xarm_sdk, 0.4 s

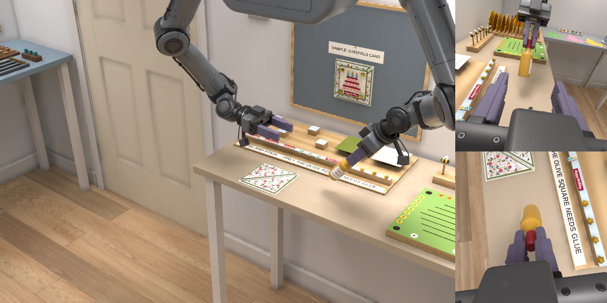R 159 -115 139, 0 62 -79, 100 0 0, 15. L 153 124 156, -1 -100 -8, -100 1 0, 60. Base. Camera -1146 -764 963, 67 57 -48, 63 -77 -4
right.set_servo_cartesian([159.0, -115.3, 138.5, 179.9, -38.2, 89.9])
right.set_gripper_position(134)
left.set_servo_cartesian([152.8, 123.9, 156.0, 179.5, -85.2, -89.9])
left.set_gripper_position(543)
base.move(0.0, 0.0, 0.0)

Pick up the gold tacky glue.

right.set_servo_cartesian([157.5, -79.5, 146.3, 180.2, -59.0, 89.4])
right.set_gripper_position(0)
left.set_servo_cartesian([155.9, 122.1, 159.5, 145.5, -89.9, -56.0])
base.move(-0.1, 0.1, 0.0)
